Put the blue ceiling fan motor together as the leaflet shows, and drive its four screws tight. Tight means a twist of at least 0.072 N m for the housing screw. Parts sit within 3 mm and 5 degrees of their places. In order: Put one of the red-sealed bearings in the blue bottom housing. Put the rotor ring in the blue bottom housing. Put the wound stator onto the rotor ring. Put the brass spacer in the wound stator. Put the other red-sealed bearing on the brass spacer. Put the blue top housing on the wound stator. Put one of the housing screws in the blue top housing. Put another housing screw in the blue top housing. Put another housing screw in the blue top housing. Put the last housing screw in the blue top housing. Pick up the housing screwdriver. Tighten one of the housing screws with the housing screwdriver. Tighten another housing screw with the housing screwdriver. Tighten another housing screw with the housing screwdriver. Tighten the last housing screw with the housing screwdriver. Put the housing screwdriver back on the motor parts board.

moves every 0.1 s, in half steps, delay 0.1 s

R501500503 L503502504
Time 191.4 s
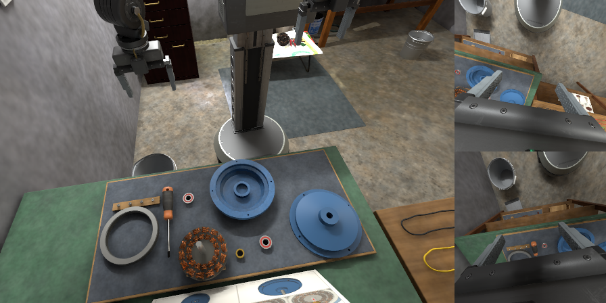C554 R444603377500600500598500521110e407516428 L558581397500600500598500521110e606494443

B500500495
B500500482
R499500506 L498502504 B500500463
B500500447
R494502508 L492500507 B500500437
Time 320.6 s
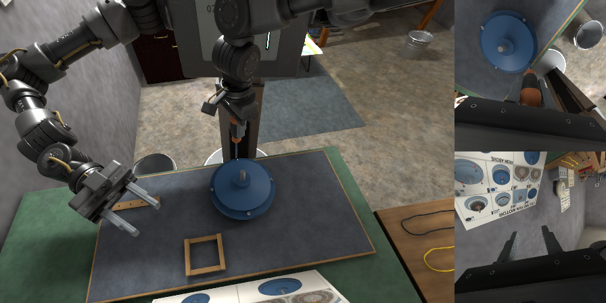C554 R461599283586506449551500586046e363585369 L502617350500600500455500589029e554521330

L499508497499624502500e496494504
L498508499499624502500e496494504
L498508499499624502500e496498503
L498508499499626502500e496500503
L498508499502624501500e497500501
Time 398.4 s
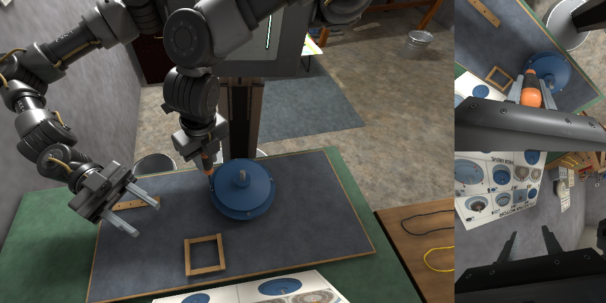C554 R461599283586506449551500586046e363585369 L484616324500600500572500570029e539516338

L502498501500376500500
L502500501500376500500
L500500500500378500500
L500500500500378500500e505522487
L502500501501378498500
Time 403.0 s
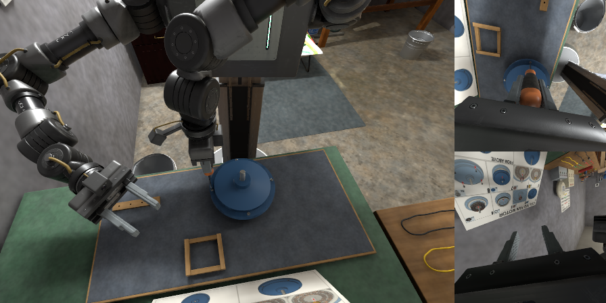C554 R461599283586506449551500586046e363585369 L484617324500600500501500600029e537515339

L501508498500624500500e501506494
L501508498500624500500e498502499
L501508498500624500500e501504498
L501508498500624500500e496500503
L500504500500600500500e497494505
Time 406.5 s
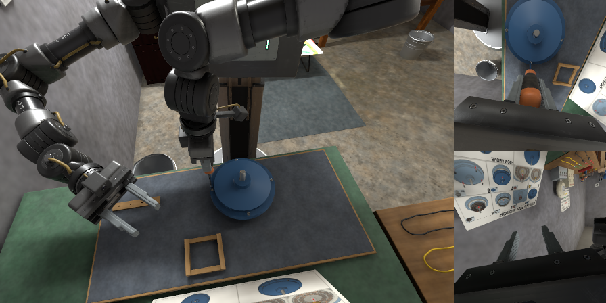C554 R461599283586506449551500586046e363585369 L484616324499600501509501400029e543528330

hold
L500504500
L500508500
L500512500
L500512500500504500500
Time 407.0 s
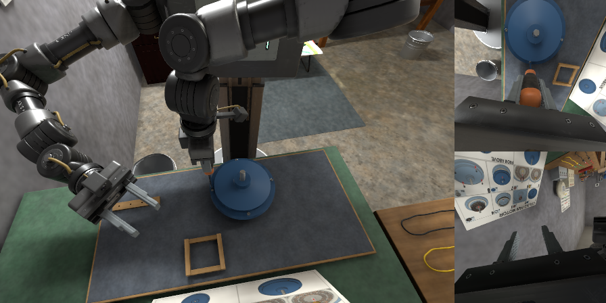C554 R461599283586506449551500586046e363585369 L484617324499600501508501400029e543528330

L502508501500524500500
L502508501500550500500
L503508499500582500500
L501508498501606498500e488478514
L501508498499620497500e487474518
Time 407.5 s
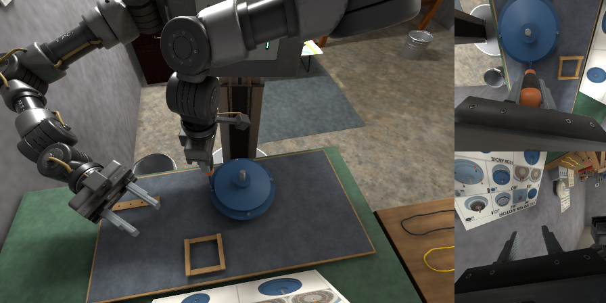C554 R461599283586506449551500586046e363585369 L484617324499600501480500402029e543528330

L502510501498624499500e484474519
L502510501498624499500e487476518
L503510499498624499500e486476520
L503510499499626497500e483476521
L504510497499624497500e483478521
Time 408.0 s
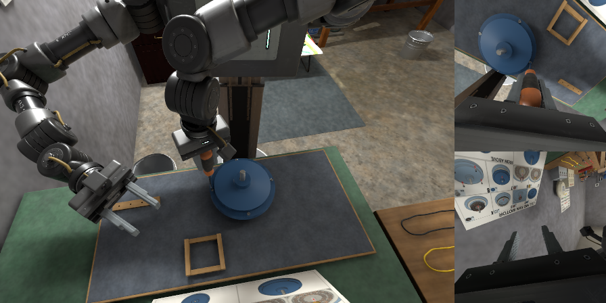C554 R461599284586506449551500586046e363585369 L484618324500600501407500464029e540521334

L502510496499624497500e480478521
L502510496498624499500e486486515
L502510496498626499500e488492510
L503510499498624499500e495502502
L502510496498624499500e494500504
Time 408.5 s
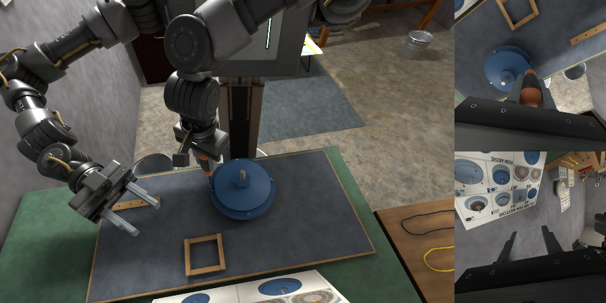C554 R461599284586506449551500586046e363585369 L484618324500600501421499561029e538516338

L502510496498624499500e496504500
L501510498498626499500e495502502
L501510498497626501500e496504498
L501510498497624501500e499504497
L501510498498624499500e499504497
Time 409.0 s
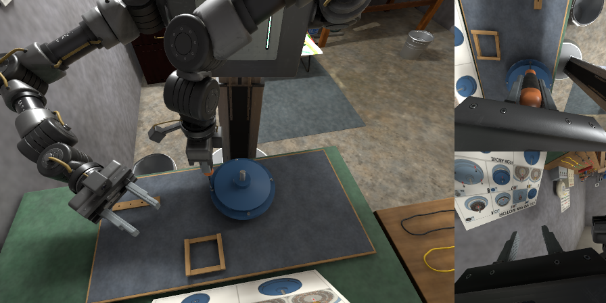C554 R461599284586506449551500586046e363585369 L484618324500600500512500599029e537516339

L501510498498624499500e500508496
L499510497498624499500e497502501
L501510498499624502500e499504497
L501508498499616502500e497498501
L501500498499578502500e500494504
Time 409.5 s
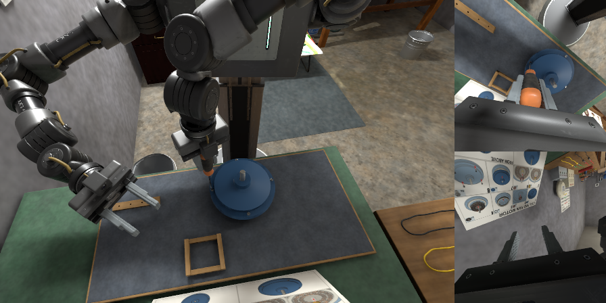C554 R461599283586506449551500586046e363585369 L483618324500600500591500542029e537516339

L499492497498532499500
L498490499498486499500
L500492500498454499500
L502498501500420500500
L503500499500394500500
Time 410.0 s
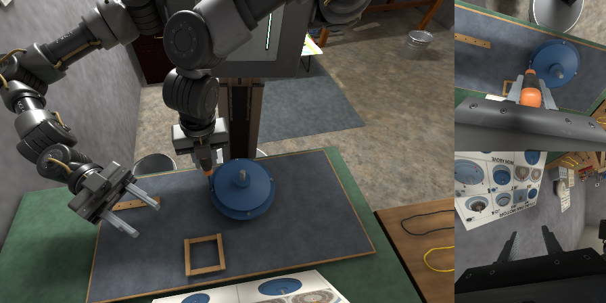C554 R461599283586506449551499586046e363585369 L483616324500600500597500523029e538515339

L501500498500380500500
L500500500500378500500
L500498500500378500500
L502500501500378500500
L502500501500376500500
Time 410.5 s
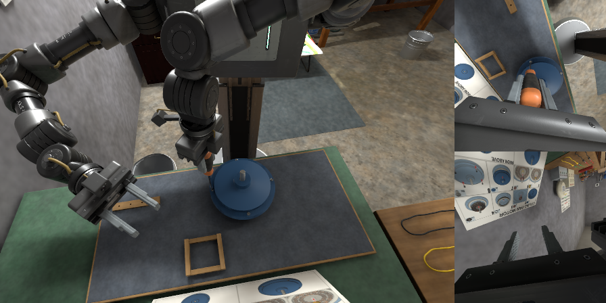C554 R461599283586506449551500586046e363585369 L484616323500600500539500592029e540521334

L502500501498378499500
L502500501500378500500e503516490
L500500500500378500500
L502500501500376500500
L501498503500378500500e502516492
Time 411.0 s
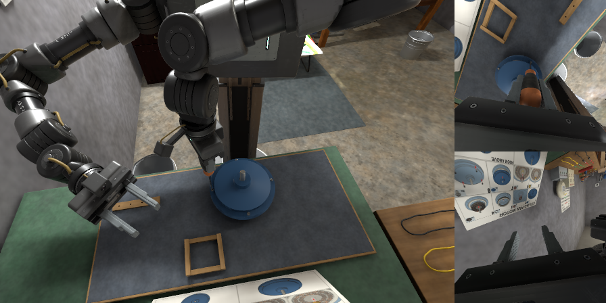C554 R461599283586506449551500586046e363585369 L484616323500600500441500581029e542526331

L502500501500378500500e501502498
L500500500500378500500
L499500502500378500500e499498502
L499500502500378500500e499498502
L501498503500378500500e498492504
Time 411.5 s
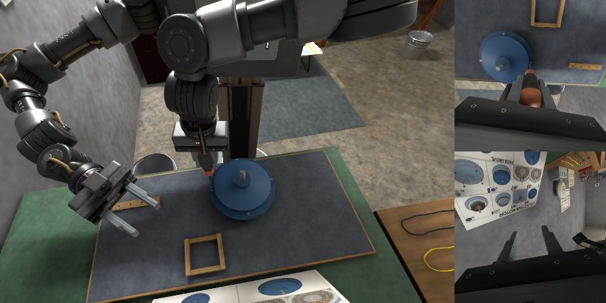C554 R461599283586506449551500586046e363585369 L484617324500600500400500491029e543529329

L501498503500376500500
L502498501500378500500e500500500
L500500500500376500500e500502500
L500500500500378500500e498494504
L499500502502384501500e501502498
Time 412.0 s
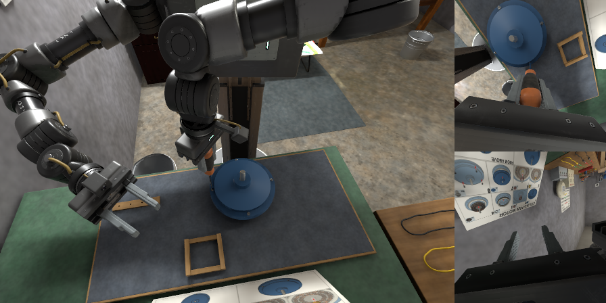C554 R461599283586506449551500586046e363585369 L484616324500600500455500411029e543528330

L500498500502424501500
L500498500500466500500
hold
hold
L502500501500500500500
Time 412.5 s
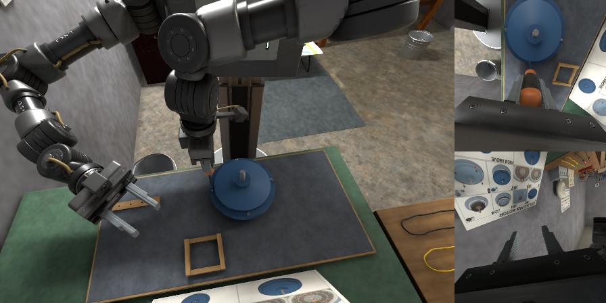C554 R461599283586506449551500586046e363585369 L484616324500600500508500400029e543529329

L501502503
L501504503
L499508502
L500512500
L500512500500512500500
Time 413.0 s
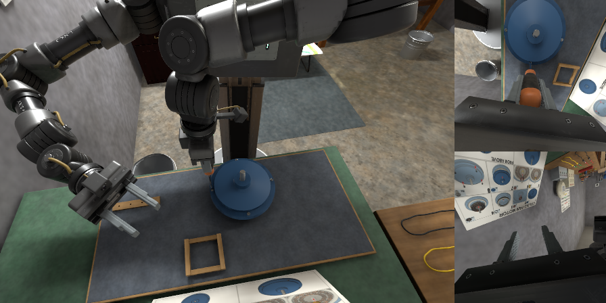C554 R461599283586506449551500586046e363585369 L484617324500600500508500400029e543529329

L502508501500534500500
L502508501500566500500
L502508501501596498500
L500508500501616498500e490476515
L500508500501622498500e487474518
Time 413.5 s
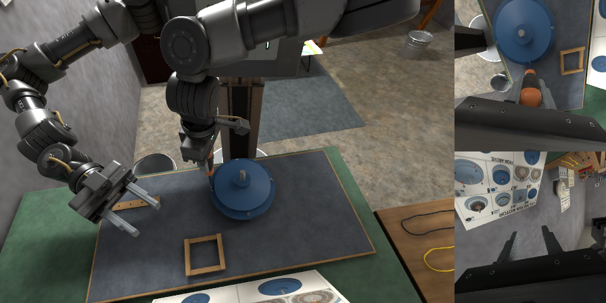C554 R461599283586506449551500586046e363585369 L484618324499600500462500408029e542528330

L502508501501624498500e488474519
L502508501500624500500e487476518
L502508501500626500500e488474519
L502508501501626498500
L502508501501624498500
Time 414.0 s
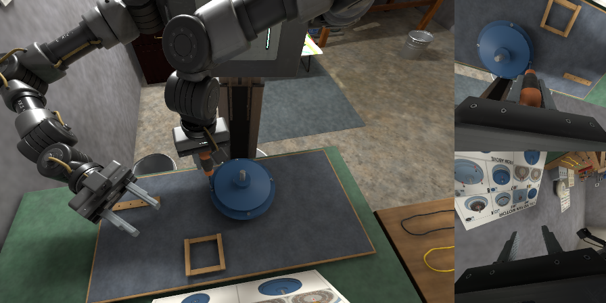C554 R461599283586506449551500586046e363585369 L484618324500600500401500484029e540521334

L503508499501624498500
L503508499500624500500
L503510499500624500500e490492511
L502510501498624499500e495502502
L500510500498624499500e495502502
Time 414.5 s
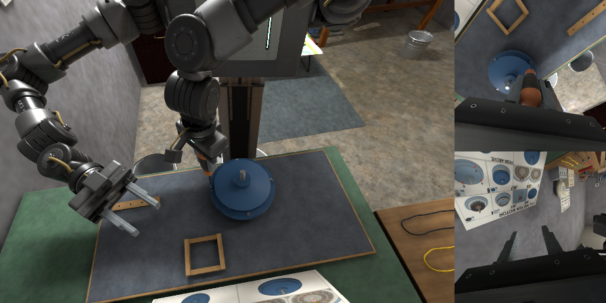C554 R461599284586506449551500586046e363585369 L484618324500600500435500576029e538516339

L501510498501624498500e496504498
L501510498501624498500e496502500
L503510499500624500500e501506494
L503510499500624500500e503506495
L503510499500624500500e503506495
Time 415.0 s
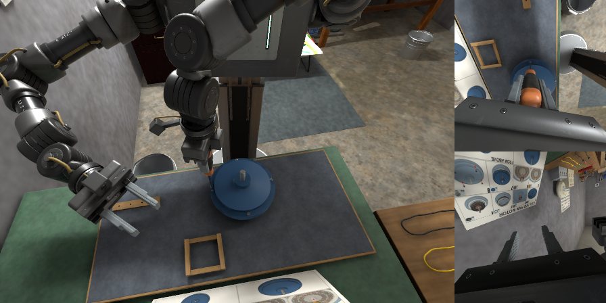C554 R461599283586506449551500586046e363585369 L484618324500600499531501595029e537515339

L501510498500624500500e498504499
L500510500500626500500e498502499
L500510500500624500500e493496505
L500510500500598500500e492494507
hold
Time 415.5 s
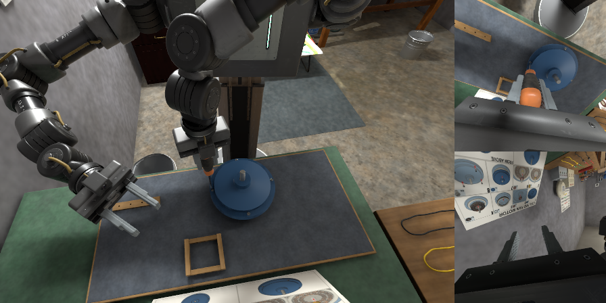C554 R461599283586506449551500586046e363585369 L484618324499600499597501524029e537515339

L500504500500512500500
L500494500
L501490498500486500500
L501490498500466500500
L502496501500432500500
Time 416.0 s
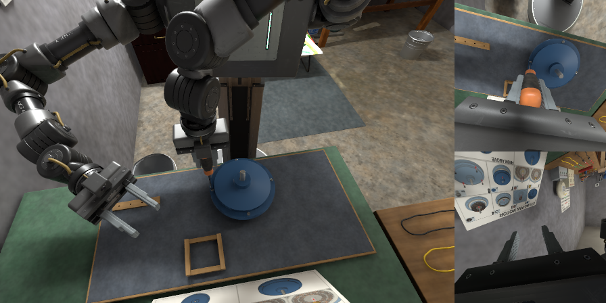C554 R461599283586506449551499586046e363585369 L484617324500600499598500518029e537513341

L501498503500400500500
L500500500500380500500
L501500498500372500500
L500500500500368500500
L502500501500368500500
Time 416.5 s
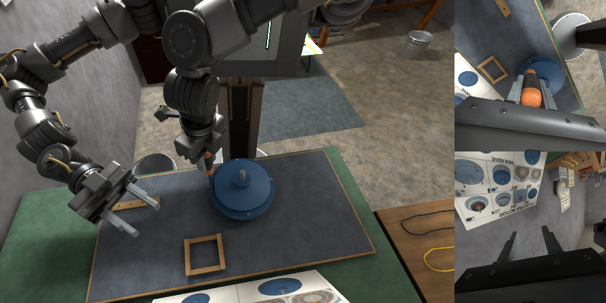C554 R461599283586506449551500586046e363585369 L484617324500600499549500587029e539518336

L499500502500394500500
L500500500500442500500
L500498500500480500500
hold
hold
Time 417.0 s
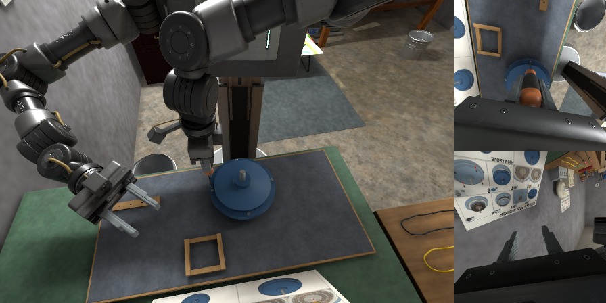C554 R461599283586506449551500586046e363585369 L484616324500600500491500600029e541523333

L502500501
hold
L500502500
L499506502
L498510504
L499512502
L499512502500510500500
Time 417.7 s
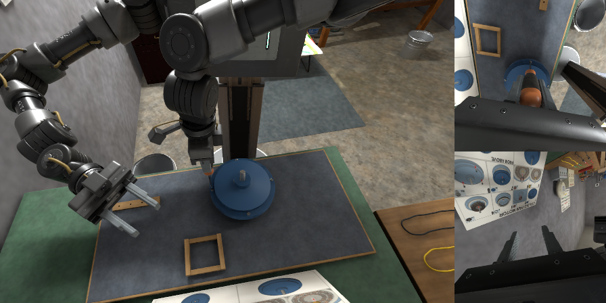C554 R461599283586506449551500586046e363585369 L483617324500600500491500600029e541523333

L500510500500530500500
L500510500500552500500
L500510500500570500500
L500510500500580500500e494484513
L500510500500584500500e492480516
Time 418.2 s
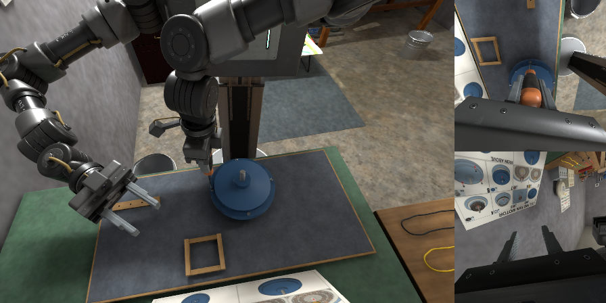C554 R461599283586506449551500586046e363585369 L483618324500600499520501598029e540522334

L500510500500584500500
L500510500500586500500
L499500497500500500500
hold
hold
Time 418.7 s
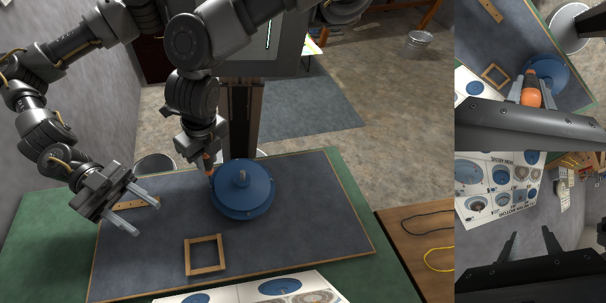C554 R461599283586506449551500586046e363585369 L483618324500600499568501573029e538518337

hold
hold
hold
hold
hold
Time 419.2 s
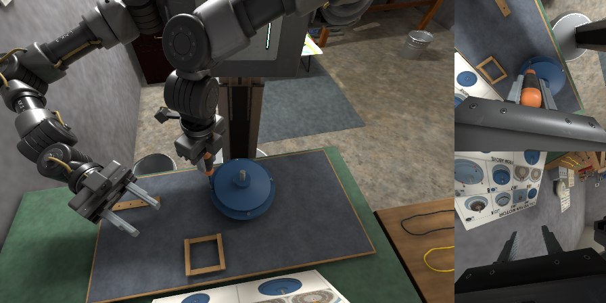C554 R461599283586506449551500586046e363585369 L483618324500600499557501582029e539519336

hold
L500494500
L504478502
L506460501499498502500
L513452502500484500500
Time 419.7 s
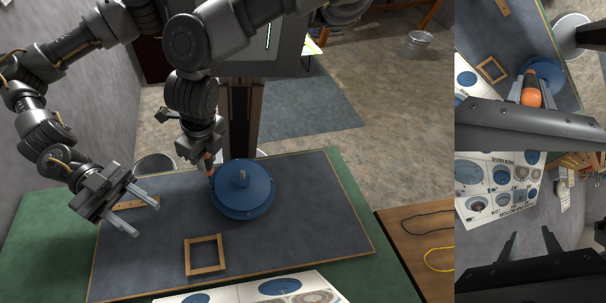C554 R461599283586506449551499586046e363585369 L483617324500600499557501582029e539518336

L516460504500466500500
L521464504500434500500
L528464503500404500500
L535464506502386501500
L541462507500380500500e547492492
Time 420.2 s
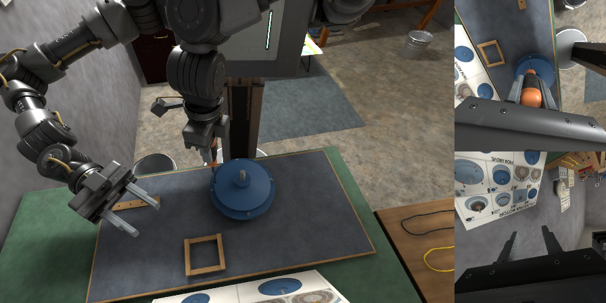C554 R461599283586506449551500586046e363585369 L488607325500600499521501598029e546513337

R502500501 L543462508500378500500e546490494
L543462508500378500500e545490496
L543462508500378500500e547494495
L544464506501376498500e544480506
L546470507503378499500e545480509
